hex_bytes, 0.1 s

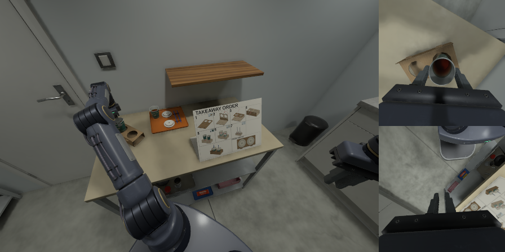R 394 346 137, 0 100 0, -87 0 49, 14. L -453 545 590, 0 100 0, -59 0 80, 62. Base. Camera 664, 0 70 71, 100 0 0

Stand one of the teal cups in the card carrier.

800800800800800800DE7803802881800800800738800800800
